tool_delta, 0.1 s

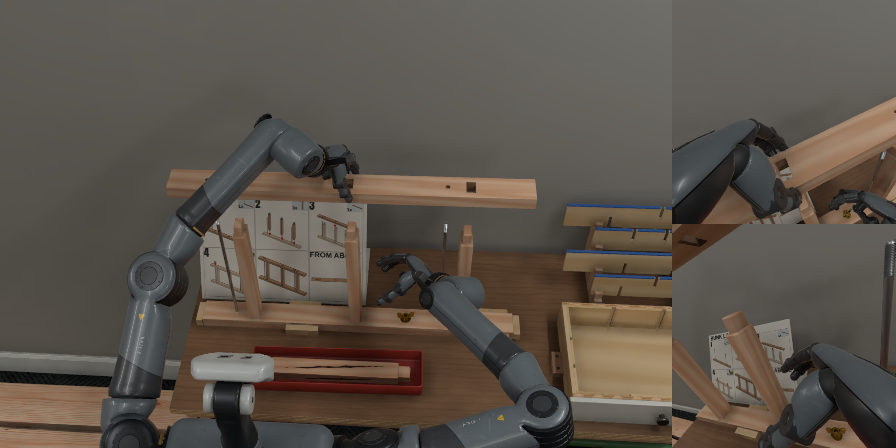R 37 1455 1172, -81 58 8, 10 0 100, 83, tips 17 -3 124, 28 96 125, 6 96 125, -13 40 67. L -31 1210 1231, 31 95 -4, -10 -1 -100, 51, tips 17 -18 124, 27 -85 124, 6 -85 124, -14 -43 56. Base. Camera 1692, -3 73 68, 100 5 0

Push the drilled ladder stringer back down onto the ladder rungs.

R500467471500494500499t500500500i500500500m500500500r500500499 L495502513500501500485t504469492i501516499m498517496r500500500 B500500500
